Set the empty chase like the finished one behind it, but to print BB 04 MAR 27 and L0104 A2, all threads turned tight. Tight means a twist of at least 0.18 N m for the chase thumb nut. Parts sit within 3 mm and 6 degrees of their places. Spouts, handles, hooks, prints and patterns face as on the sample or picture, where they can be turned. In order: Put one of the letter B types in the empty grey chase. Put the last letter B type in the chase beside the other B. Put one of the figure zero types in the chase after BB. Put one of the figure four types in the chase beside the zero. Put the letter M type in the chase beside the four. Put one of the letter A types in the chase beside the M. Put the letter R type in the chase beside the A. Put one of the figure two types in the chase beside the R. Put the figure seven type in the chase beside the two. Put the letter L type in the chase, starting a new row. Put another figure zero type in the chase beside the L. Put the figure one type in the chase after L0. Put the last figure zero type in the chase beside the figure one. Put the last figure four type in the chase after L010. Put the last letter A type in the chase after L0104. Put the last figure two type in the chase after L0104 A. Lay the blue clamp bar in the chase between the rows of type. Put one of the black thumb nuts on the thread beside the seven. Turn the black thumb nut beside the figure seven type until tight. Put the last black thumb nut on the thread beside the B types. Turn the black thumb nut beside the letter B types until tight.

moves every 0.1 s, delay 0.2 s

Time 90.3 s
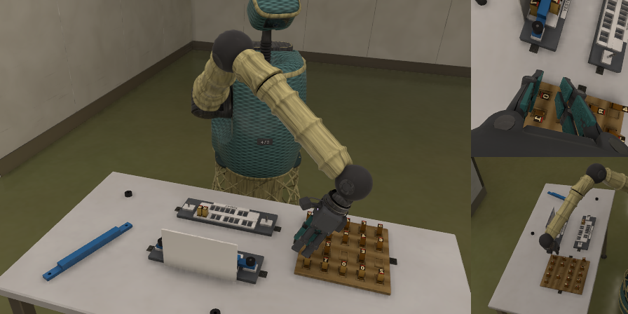C529 R552687465459591511526500597034e502577537

R501509499
R500510500500501500500
R500509501
R500508500
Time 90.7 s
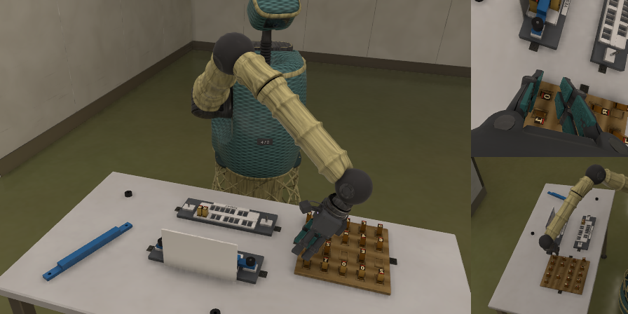C529 R552690465459591512527500596034e502579536

R501506500
R501504500
hold
hold
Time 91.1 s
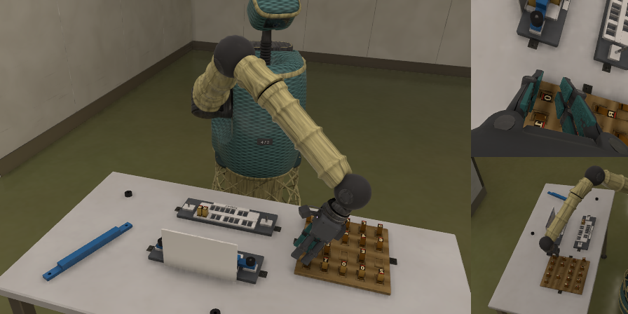C529 R552693465459591512528500596034e503581535

R500500500500500500466
hold
hold
hold
